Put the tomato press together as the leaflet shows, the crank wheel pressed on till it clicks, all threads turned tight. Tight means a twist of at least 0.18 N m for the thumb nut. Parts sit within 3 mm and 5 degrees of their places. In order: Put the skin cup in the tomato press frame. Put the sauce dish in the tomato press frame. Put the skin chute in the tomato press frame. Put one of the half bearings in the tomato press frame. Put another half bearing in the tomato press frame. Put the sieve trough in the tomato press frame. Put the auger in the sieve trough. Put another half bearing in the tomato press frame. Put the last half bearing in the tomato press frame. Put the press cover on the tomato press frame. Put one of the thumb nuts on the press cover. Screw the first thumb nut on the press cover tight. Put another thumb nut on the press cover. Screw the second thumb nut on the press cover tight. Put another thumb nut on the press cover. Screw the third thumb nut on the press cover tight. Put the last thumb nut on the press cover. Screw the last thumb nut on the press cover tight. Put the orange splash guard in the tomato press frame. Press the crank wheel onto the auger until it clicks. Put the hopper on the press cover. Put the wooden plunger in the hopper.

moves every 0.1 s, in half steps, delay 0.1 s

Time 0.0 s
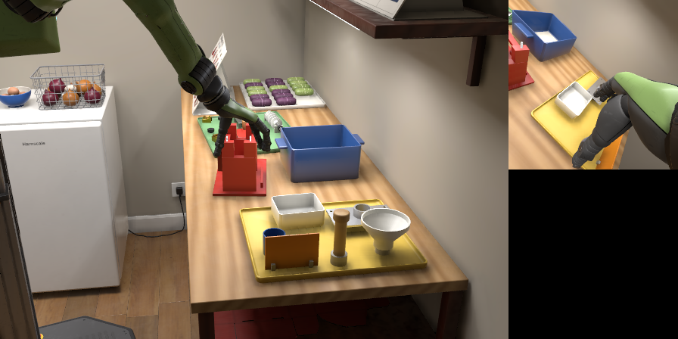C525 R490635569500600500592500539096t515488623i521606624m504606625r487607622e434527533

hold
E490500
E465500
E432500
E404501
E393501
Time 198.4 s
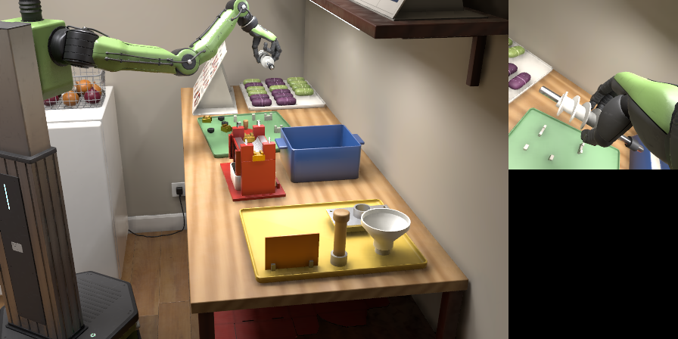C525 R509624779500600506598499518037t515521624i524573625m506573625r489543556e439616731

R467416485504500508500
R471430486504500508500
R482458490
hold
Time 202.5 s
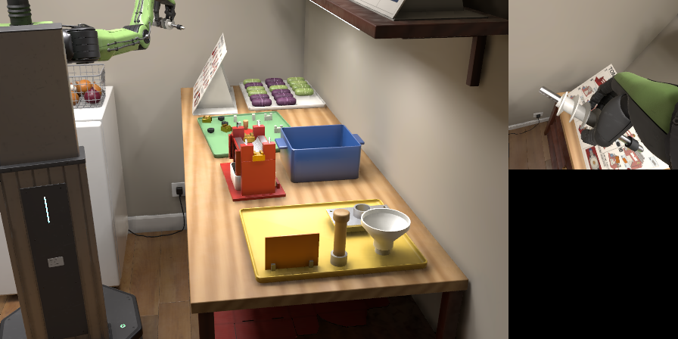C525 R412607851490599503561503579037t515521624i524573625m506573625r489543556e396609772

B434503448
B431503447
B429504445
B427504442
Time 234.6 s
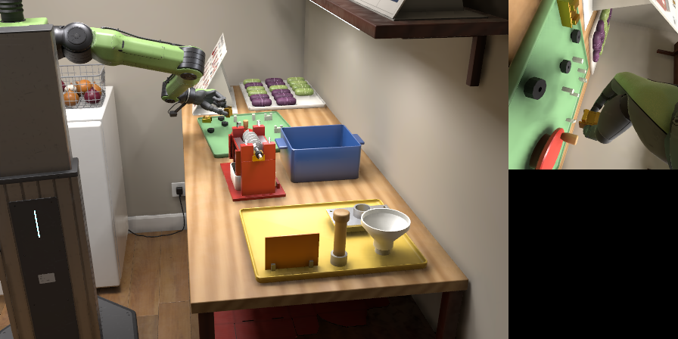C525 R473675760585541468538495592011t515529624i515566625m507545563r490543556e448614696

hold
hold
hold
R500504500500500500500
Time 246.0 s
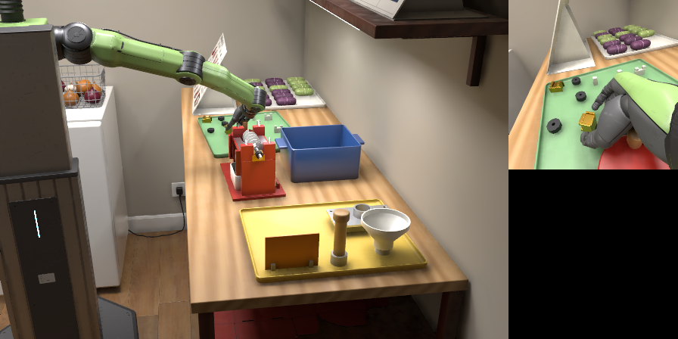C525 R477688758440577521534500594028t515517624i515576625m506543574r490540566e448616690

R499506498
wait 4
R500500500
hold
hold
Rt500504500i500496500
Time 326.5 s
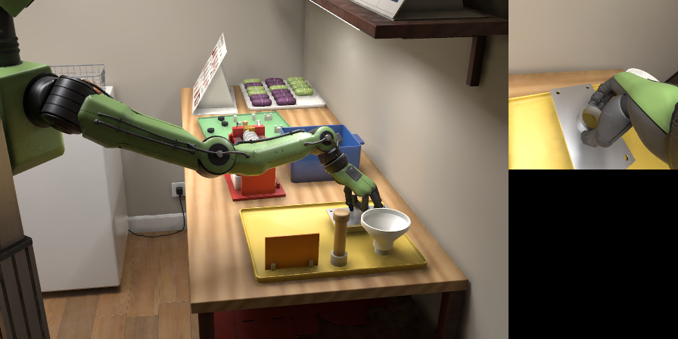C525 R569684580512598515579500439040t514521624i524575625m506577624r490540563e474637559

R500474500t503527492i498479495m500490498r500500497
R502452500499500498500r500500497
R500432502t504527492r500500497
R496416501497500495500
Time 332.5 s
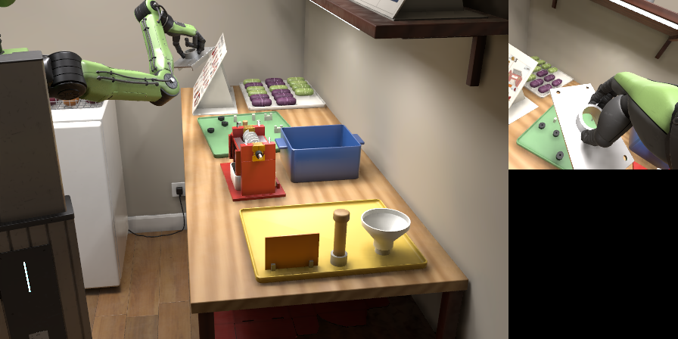C525 R440616758516594529592475530040t515520624i524574626m506575624r490543556e424627684

B570500501
B572500501
B572500501
B572500501
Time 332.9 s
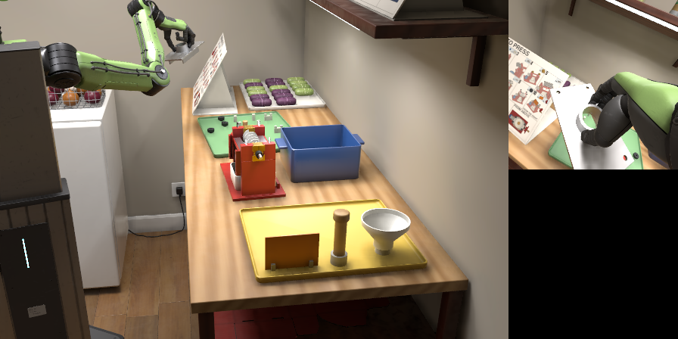C525 R429616786516595528592475530040t515520624i524574626m506575624r490543556e413627712

B570500500
B568500500
B565500500
B560500501
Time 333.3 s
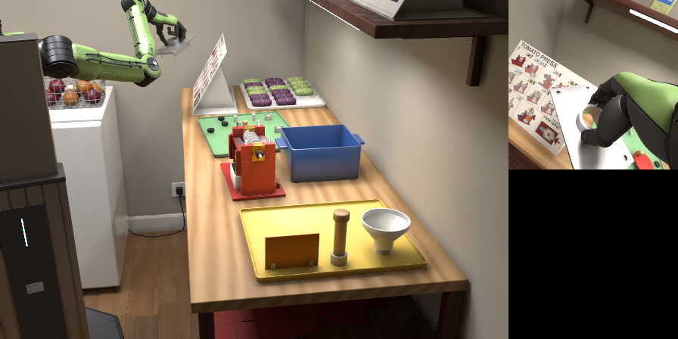C525 R418616813516595528592475530040t515520624i524574626m506575624r490543556e402627739

B554500501
B547500501
B540500500
B532500500
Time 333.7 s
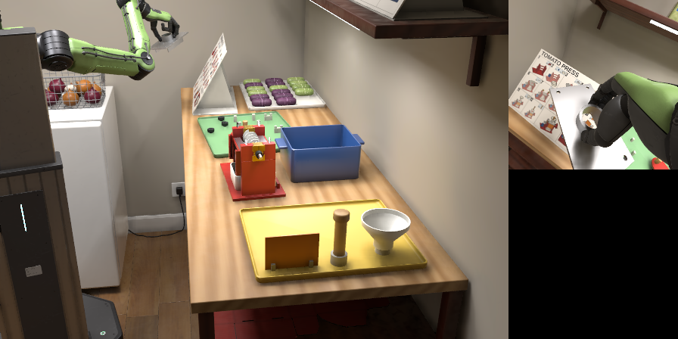C525 R409616834516595528592475531040t515520624i524574626m506575624r490543556e394627758

B524500500
B515500500
hold
B501500494
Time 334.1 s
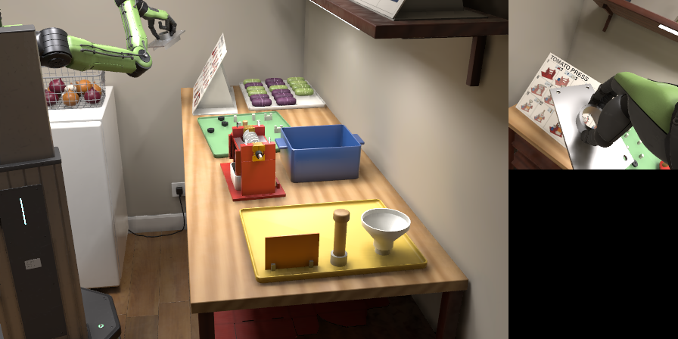C525 R407616839516595528592475531040t515520624i524574626m506575624r490543556e391627765

B499500484
B500500472
R502498499 B500500461
B500500451
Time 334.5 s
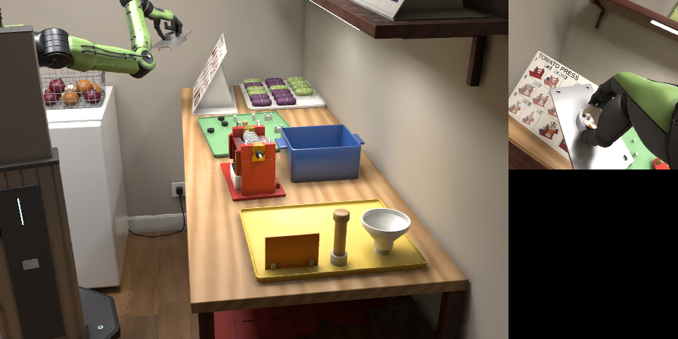C525 R422616830518595527594475522040t515520624i524574626m506575624r490543556e398627759

B500500441
R501496495 B500500434
B500500427
R499496496 B500500423
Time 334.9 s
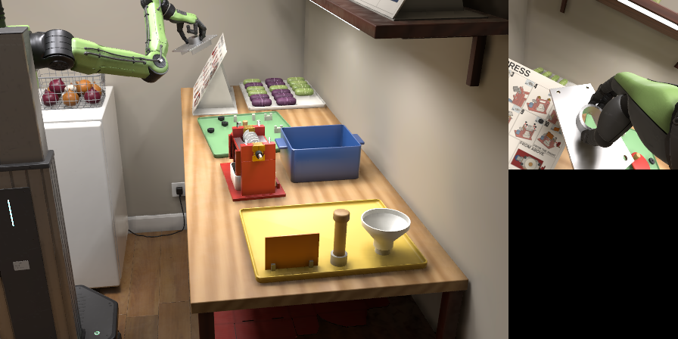C525 R452616803523595523597475503040t515520624i524574626m506575624r490543556e413627740

R499496496500500500500 B500500420
B500500419
B500500419
Rt504528492i497479495m501492497 B500500421
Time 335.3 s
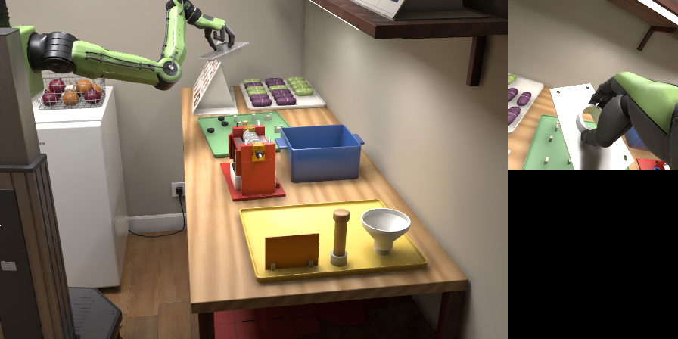C525 R479616765528595516595475480040t515520624i524574626m506575624r490543556e426627713

B500500425
B500500430
B500500437
R496496500 B500500446
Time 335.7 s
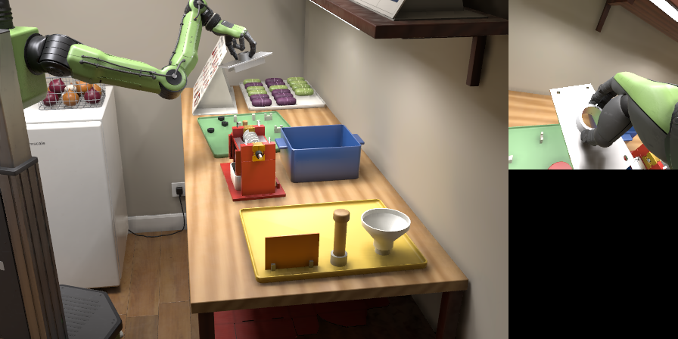C525 R493616733530595511590475464040t515520624i524574626m507575624r490543556e433627688

B500500455
B500500466
R497498501 B500500477
R497498503 B500500489
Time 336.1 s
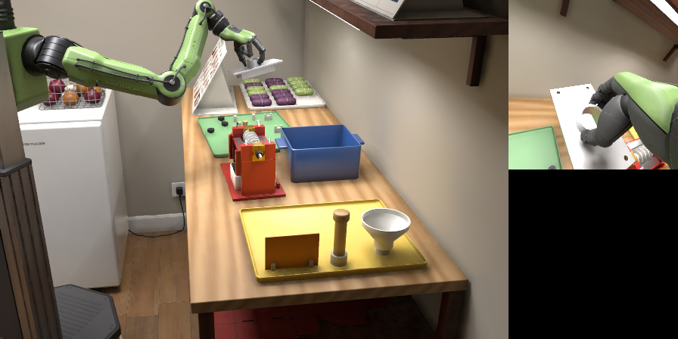C525 R499616713531595508585475454040t515520624i524574626m507575624r490543556e434627674

hold
hold
hold
hold
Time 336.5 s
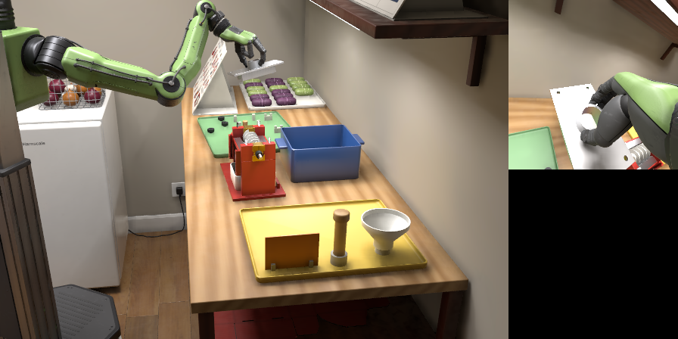C525 R499616713531595508585475454040t515520624i524574626m507575624r490543556e434627674

R498496499
R498492499
R497482501e500484500
R497466501e500468500
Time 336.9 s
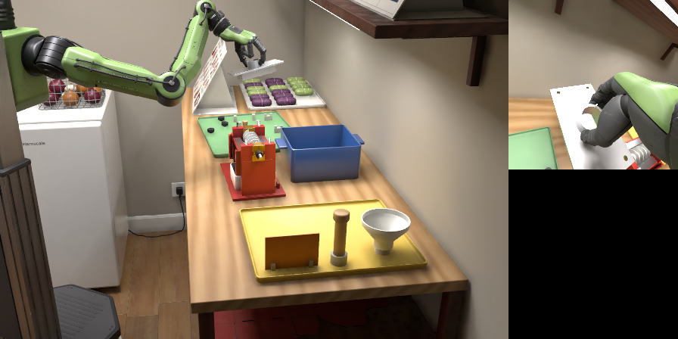C525 R499615713531595508585476454040t515520624i524574626m507575624r490543556e434626674

R498452499e500456500
R496444499e501452503
R497436501e502448505
R497440501e501448504
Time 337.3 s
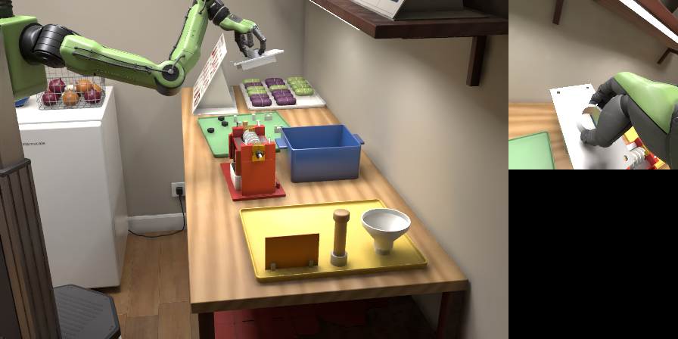C525 R499602713531595509586476454040t515520624i524574626m507575624r490543556e434616674

R497448501e499452502
R497452501e500454500
R498450499e500454500
R498450499e500452500
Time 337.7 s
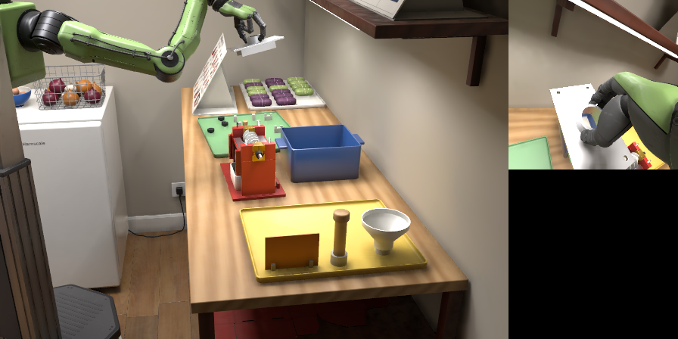C525 R499594713531595508586476454040t515520624i524574626m507575624r490543556e434606674

R497450501e500452500
R497450501e499454502
R497456501e500456500
R498466499e499464497
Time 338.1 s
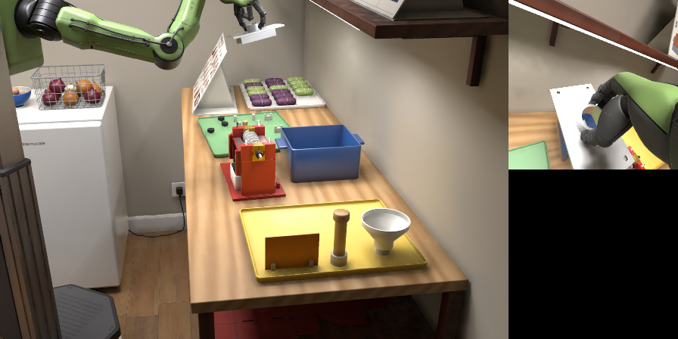C525 R498584713531595508585476454040t515520624i524574626m507575624r490543556e434596674

R498482499
hold
hold
hold
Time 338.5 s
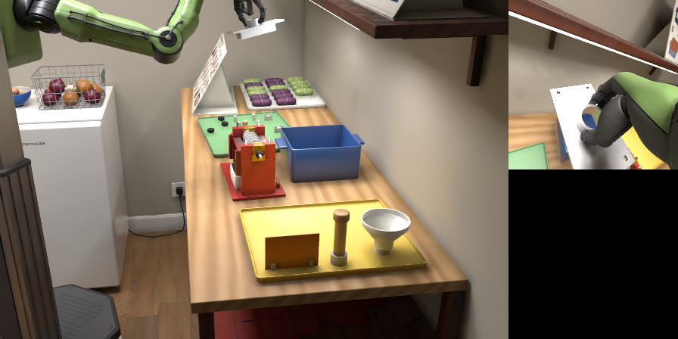C525 R499583713531595508585475454040t515520624i524574626m507575624r490543556e434594674

hold
R529516495496498492500
R560538492493496483500
R577552485492494480500
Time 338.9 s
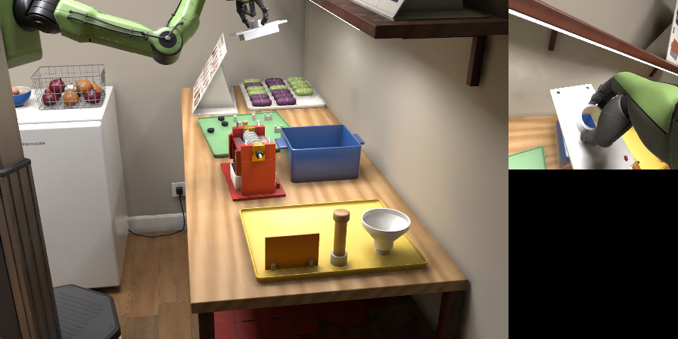C525 R505586712536593506584470456040t515520624i524574626m507575624r490543556e433595671

R579554481491492478500
R576558478491488478500
R573560475491486478500
R570562470491482478500
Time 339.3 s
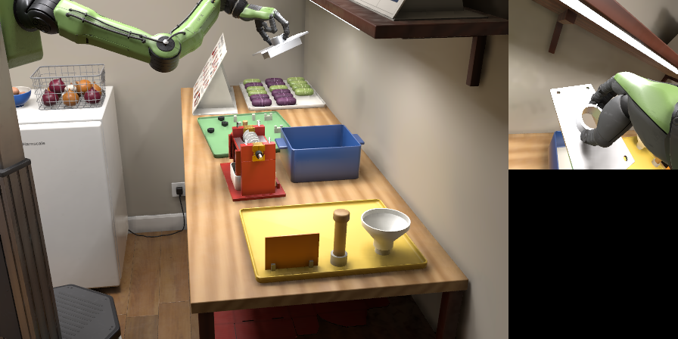C525 R522599707549587503582455465040t515520624i524574626m507575624r490543556e432597662

R568566463489478477500
R561568458490474480500
R555566454490472481500
R543562450490468486500
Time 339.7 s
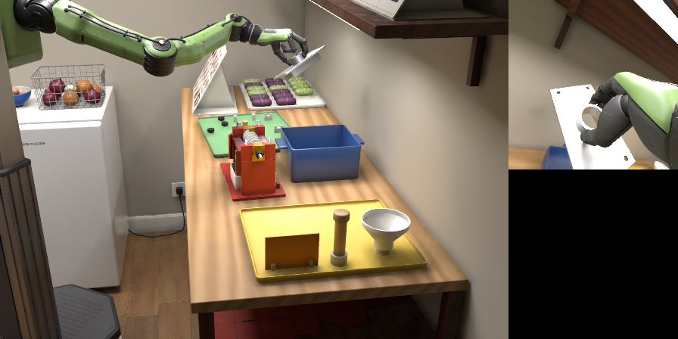C525 R536614699560580507579441483040t515520624i524574626m507575624r490543556e431597651

R531558447491466490500
R521554446492466493500
R512548447491466497500
R502542448491464501500
